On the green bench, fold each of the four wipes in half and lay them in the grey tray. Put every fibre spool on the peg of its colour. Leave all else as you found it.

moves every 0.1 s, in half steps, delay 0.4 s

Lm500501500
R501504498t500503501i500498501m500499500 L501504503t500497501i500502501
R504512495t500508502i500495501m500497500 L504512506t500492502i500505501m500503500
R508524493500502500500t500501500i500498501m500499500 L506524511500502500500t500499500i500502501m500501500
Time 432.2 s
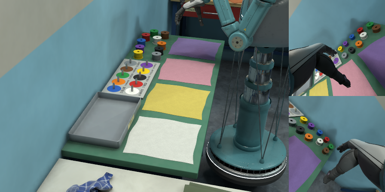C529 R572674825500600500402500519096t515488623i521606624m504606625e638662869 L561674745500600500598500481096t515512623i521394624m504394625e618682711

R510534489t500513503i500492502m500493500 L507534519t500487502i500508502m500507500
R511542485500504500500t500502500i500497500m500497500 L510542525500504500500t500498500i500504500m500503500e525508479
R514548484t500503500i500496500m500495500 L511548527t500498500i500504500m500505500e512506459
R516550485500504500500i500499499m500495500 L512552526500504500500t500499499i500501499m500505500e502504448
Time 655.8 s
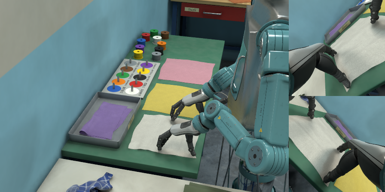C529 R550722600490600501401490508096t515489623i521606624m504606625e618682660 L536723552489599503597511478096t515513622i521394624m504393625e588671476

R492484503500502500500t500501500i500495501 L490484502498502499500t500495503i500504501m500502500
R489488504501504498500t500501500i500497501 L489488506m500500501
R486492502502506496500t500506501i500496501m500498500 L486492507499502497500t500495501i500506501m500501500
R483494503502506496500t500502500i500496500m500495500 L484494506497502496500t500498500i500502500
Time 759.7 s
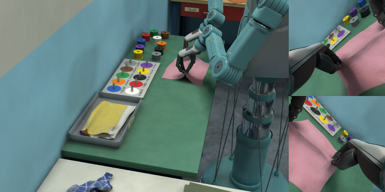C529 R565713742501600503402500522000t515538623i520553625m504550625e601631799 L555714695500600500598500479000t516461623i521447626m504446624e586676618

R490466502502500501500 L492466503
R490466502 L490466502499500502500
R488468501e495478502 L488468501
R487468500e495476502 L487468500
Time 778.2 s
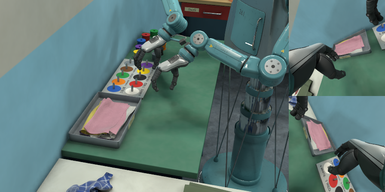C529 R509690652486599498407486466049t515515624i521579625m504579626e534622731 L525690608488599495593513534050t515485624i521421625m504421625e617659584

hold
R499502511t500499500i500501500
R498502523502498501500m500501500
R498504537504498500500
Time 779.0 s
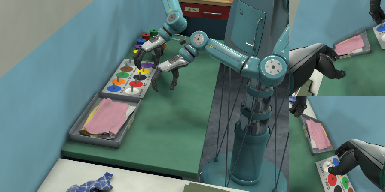C529 R509690655486599499407486466050t515514624i521579625m504580626e534621733 L525690608488599495593513533050t515485624i521421625m504421625e617659583

R495506582511494501500t500498500m500502500e507484570
R497508582511494501500e511488570
R496508584511496501500t500498500i500501500e515488567
R496508584509496500500m500501500e519488568
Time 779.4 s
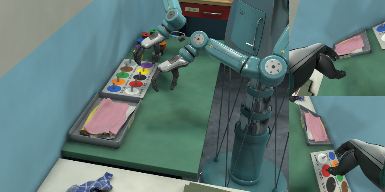C529 R508691669485599504408488463053t515513624i521581625m504581626e534620743 L525690608488599495593513533050t515485624i521421625m504421625e617659583

R496508584509494500500i500502500m500501500
R496508584511494501500m500501500
R496508584511496501500t500499500i500502500m500502500
R494510583510496502500
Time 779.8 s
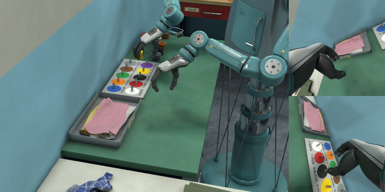C529 R507693687484598511410490458056t515511624i521582625m504582626e536617758 L525690608488599495593513533050t515485624i521421625m504421625e617659583

R490514582510494502500t500498500e532490555
R488518581511494501500
R485518579511494501500i500501500m500501500
R484520581511494501500
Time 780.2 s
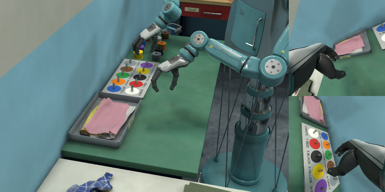C529 R506695706483597517412492454059t515510624i521584625m504584625e542616772 L525690608488599495593513533050t515485624i521421625m504421625e617659583

R484520581510494502500t500499500i500502500m500502500e540508546
R484520581510494502500m500501500
R484520581510494502500t500498500m500501500
R486520577511494501500
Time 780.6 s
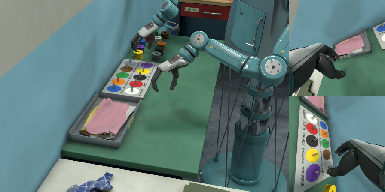C529 R503698723481595523414495449061t515509624i522585625m504585625e549615784 L525690608488599495593513533050t515485624i521421625m504421625e617659583

R486518571511494501500m500501500
R491516562508496502500
R496516551
R498516537502498501500
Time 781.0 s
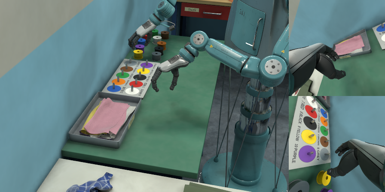C529 R500703741478593529416498445064t515508624i522586625m504586625e557616793 L525690608488599495593513533050t515485624i521421625m504421625e617659583

R500514524
R501508512
hold
hold
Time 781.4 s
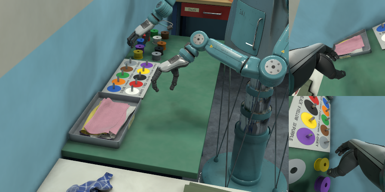C529 R498706753477592533418500443065t515507624i522586625m504587625e562616797 L525690608488599495593513533050t515485624i521421625m504421625e617659583

R500508500
R500516500
R500522500
R499526497
R499530497
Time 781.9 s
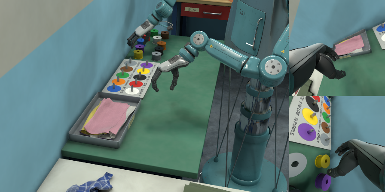C529 R498708755477591533418500442065t515507624i522586625m504587625e563616798 L525690608488599495593513533050t515485624i521421625m504421625e617659583

R501530498
R501528498
R500528500
R500526500
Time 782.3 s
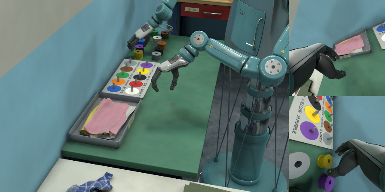C529 R498712755477591533418500442065t515507624i522586625m504587625e562618796 L525690608488599495593513533050t515485624i521421625m504421625e617659583

R500520500
R500510500
hold
hold
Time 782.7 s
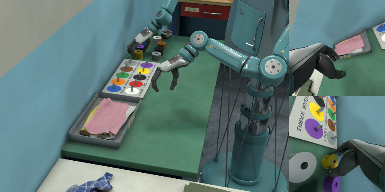C529 R498718755477591533418500442065t515507624i522586625m504587625e559621793 L525690608488599495593513533050t515485624i521421625m504421625e617659583

Rt500504500i500497500m500497500
Rt500506500i500495500m500495500
Ri500495500m500495500
Rt500505500i500495500m500495500
Rt500505500i500495500m500495500
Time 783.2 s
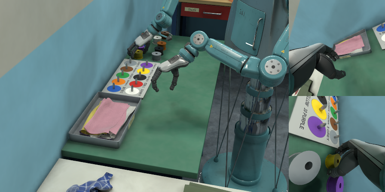C529 R498721755477591533418500442065t515507624i522586625m504587625e558622792 L525690608488599495593513533050t515485624i521421625m504421625e617659583

Ri500495500m500495500
Rt500504500i500495500m500495500
Rt500504500i500495500m500495500
Rt500499500i499500500m500495500
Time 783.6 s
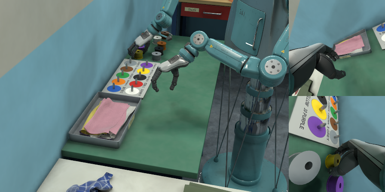C529 R498721755477591533418500442053t515513624i521581625m504581625e558622792 L525690608488599495593513533050t515485624i521421625m504421625e617659583

Rt501500500i500499500m500499500
Rt501505500i500497500
Rt501510499i500494499m500499499
Rt500512499i500493499m500497499
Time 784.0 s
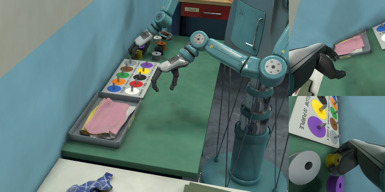C529 R498721755477591533418500442044t515516624i522576625m504575626e558622792 L525690608488599495593513533050t515485624i521421625m504421625e617659583

hold
Rt500511499i499492499m500495499
Rt501511498
hold
R500498500
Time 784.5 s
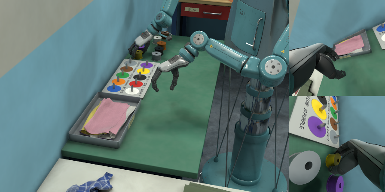C529 R498721755477591533418500442042t515517624i522575625m504574625e558622792 L525690608488599495593513533050t515485624i521421625m504421625e617659583

R500490500
R500480500502502501500
R500466500
R502454496
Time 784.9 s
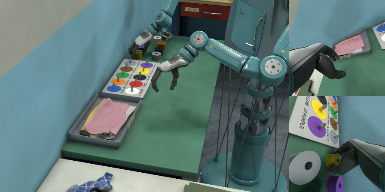C529 R498721755477591533418500442042t515517624i521574626m503574625e558622792 L525690608488599495593513533050t515485624i521421625m504421625e617659583

R502454486
R502462472
R503474455
R508484442
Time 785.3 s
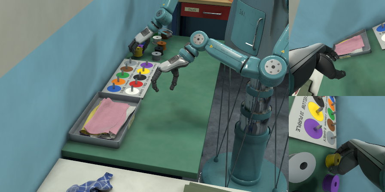C529 R498715755477591534418500443042t515517624i521574626m503574625e560620794 L525690608488599495593513533050t515485624i521421625m504421625e617659583

R510488436
R510490436
R510492436
R510494436e465504461
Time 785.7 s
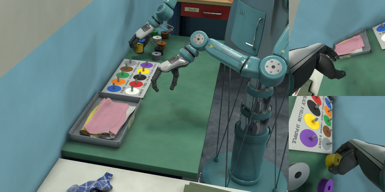C529 R499708748477591534418500443042t515517624i521574626m503574625e560618795 L525690608488599495593513533050t515485624i521421625m504421625e617659583

R508498435e464504459
R508502435e464508454
R510508436
R509508438
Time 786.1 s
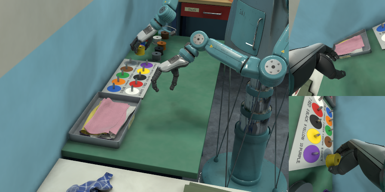C529 R501706734477591534418500443042t515517624i521574626m503574625e554620789 L525690608488599495593513533050t515485624i521421625m504421625e617659583

R509508443
R507506448
R505504461t499511498m501496499
R504504473
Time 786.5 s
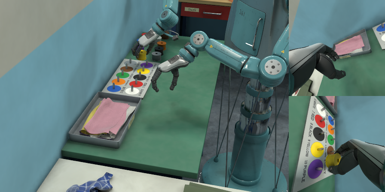C529 R503707721477591534418500443042t515517624i521574626m503573625e547621780 L525690608488599495593513533050t515485624i521421625m504421625e617659583

R501502487
hold
hold
R502500501
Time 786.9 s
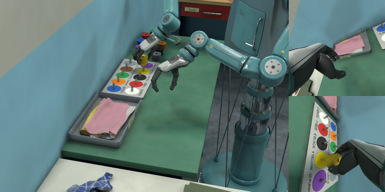C529 R505708711477591534418500443042t514517624i521574626m504574625e542625771 L525690608488599495593513533050t515485624i521421625m504421625e617659583

R505504503t502512499
R505508503
R504510502
R503512499
R501512498
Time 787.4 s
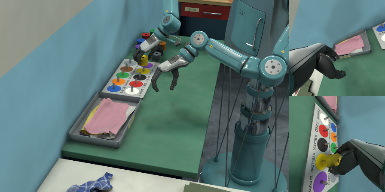C529 R505709710477591534418500443042t514517624i521574626m504574625e542625770 L525690608488599495593513533050t515485624i521421625m504421625e617659583

R500512500
R500510500
R500512500
R500512500e497500492
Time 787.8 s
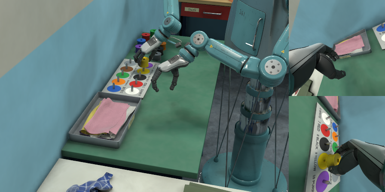C529 R506711710477591534418500443042t515517624i521574626m504574625e542626770 L525690608488599495593513533050t515485624i521421625m504421625e617659583

R500512500
R500510500
R502512501
R500512500
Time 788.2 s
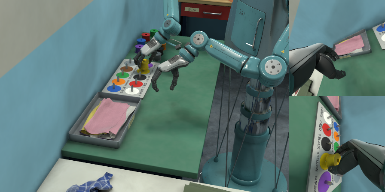C529 R506714710477591534418500443042t515517624i521574626m504574625e542628769 L525690608488599495593513533050t515485624i521421625m504421625e617659583

R498512499
R500510500
R500510500
R500508500
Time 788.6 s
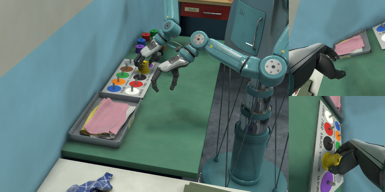C529 R506716710477591534418500443042t515517624i521574626m504574625e542628768 L525690608488599495593513533050t515485624i521421625m504421625e617659583

R500504500
hold
hold
Rt500508499i500495499m500498500
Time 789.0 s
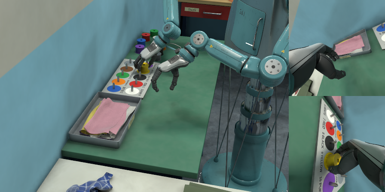C529 R506718710477591534418500443042t515517624i521574626m504574625e542630767 L525690608488599495593513533050t515485624i521421625m504421625e617659583

Rt500502500i500499500m500499500
Rt500499500i500501500m500501500
Rt500499500i500501500m500501500
Rt500498500i500502500m500502500
Rt500498500i500503500m500503500
Rt500494500i500507500m500507500
Rt501496500m500507500
R500500500
hold
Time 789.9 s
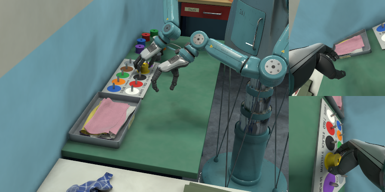C529 R506719710477591534418500443047t514514625i521576626m504576626e542630767 L525690608488599495593513533050t515485624i521421625m504421625e617659583

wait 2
R500490500
R500478500
R500464500
R499456502i500501500m500501500
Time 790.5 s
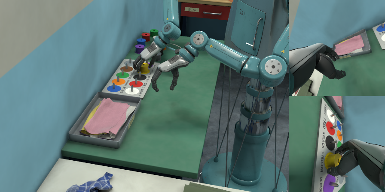C529 R506719710477591534418500443058t515510625i521583626m504583626e542630767 L525690608488599495593513533050t515485624i521421625m504421625e617659583

R498454510
R498458528501498498500t500499500i500501500
R497474549501496498500e521470550
R494492568500494500500i500501500m500501500e531478557
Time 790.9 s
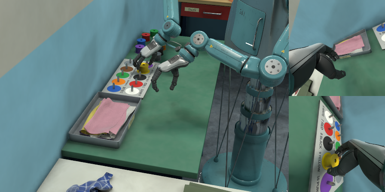C529 R506714710477591534418500443058t515510625i521583626m504583626e542628768 L525690608488599495593513533050t515485624i521421625m504421625e617659583

R493502576500494500500e539482563
R494502579500494500500t500499500i500501500e543484560
R496502578500494500500
R495502577500494500500t500499500i500501500m500501500
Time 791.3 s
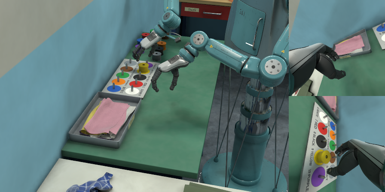C529 R505706716477591534419501442059t515509625i521584626m504584626e545622776 L525690608488599495593513533050t515485624i521421625m504421625e617659583

R494502579498494499500
R494502579500494500500t500499500i500501500m500501500
R494502579500494500500
R495502577500494500500t500499500i500501500m500501500
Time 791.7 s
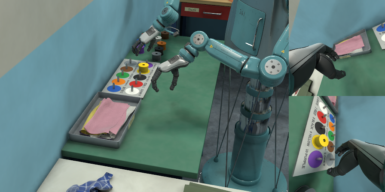C529 R504706732475591532421500438061t515509625i521585626m504585626e554619788 L525690608488599495593513533050t515485624i521421625m504421625e617659583

R494500579500494500500
R494500579500494500500t500499500i500501500m500501500
R493502576500494500500
R494508570500494500500
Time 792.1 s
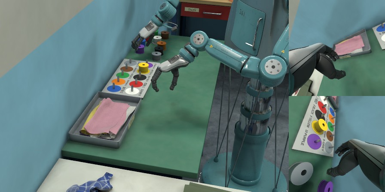C529 R503707749473591531425500434062t515508625i521585626m504585626e564617798 L525690608488599495593513533050t515485624i521421625m504421625e617659583

R495524553
R498542532500498500500
R499550513
R500550504
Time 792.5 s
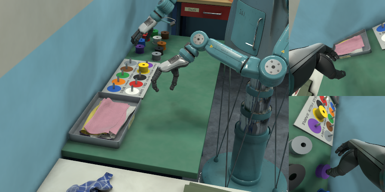C529 R501707765472591530428500431064t515507625i521586626m504586626e573615804 L525690608488599495593513533050t515485624i521421625m504421625e617659583

R500540500
R501528498
R501514498500500500500
hold
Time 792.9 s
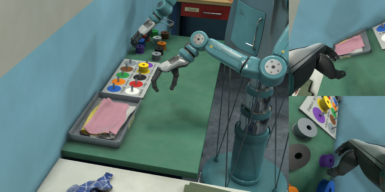C529 R501714773471591529429500429064t515507625i521586626m504586626e571616803 L525690608488599495593513533050t515485624i521421625m504421625e617659583

hold
Rt500502500i500498500m500497500
Rt500504500i500496500m500495500
Rt500504500m500495500
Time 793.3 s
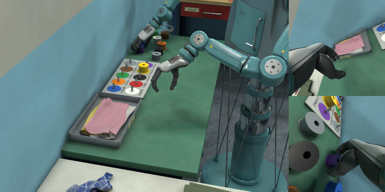C529 R501721773472591529429500429064t515507625i521586626m504586626e568619801 L525690608488599495593513533050t515485624i521421625m504421625e617659583

Rt500504500i500496500m500495500
Rt500504500i500495500m500495500
Rt500504500m500495500
Rt500504500i500495500m500494500
Rt500504500i500495500m500494500
